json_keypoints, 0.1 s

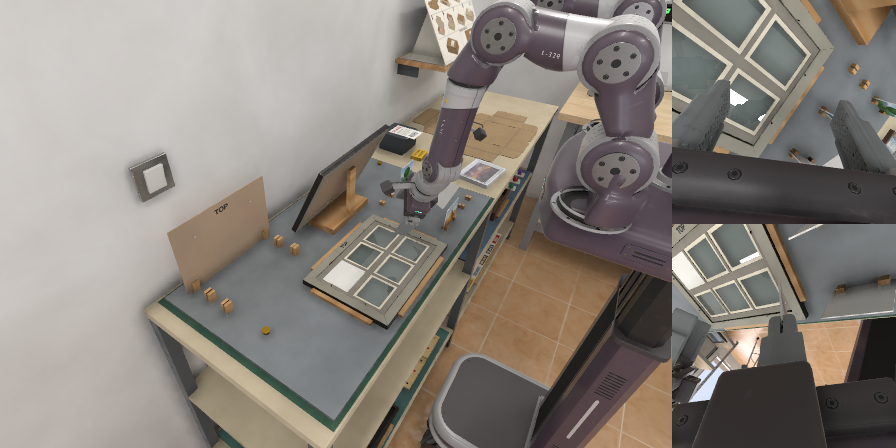R 421 -51 183, 3 49 -87, -27 -84 -48, 1. L 434 144 157, 43 -26 -86, 42 -79 45, 92. Base. Camera 121 913 758, 44 -65 -62, -83 -56 0
{"right": {"points": [418.0, -109.3, 288.0, 424.1, -42.1, 188.2, 418.4, -59.3, 178.4]}, "left": {"points": [382.4, 174.8, 260.6, 457.6, 99.2, 181.9, 410.4, 188.0, 131.8]}, "base": [0.0, 0.0, 0.000]}

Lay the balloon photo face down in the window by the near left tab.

{"right": {"points": [429.0, -80.8, 280.4, 428.6, -9.4, 183.5, 428.4, -26.4, 173.0]}, "left": {"points": [373.2, 164.9, 254.4, 424.2, 56.8, 197.2, 412.5, 145.6, 129.4]}, "base": [0.1, -0.2, 0.000]}
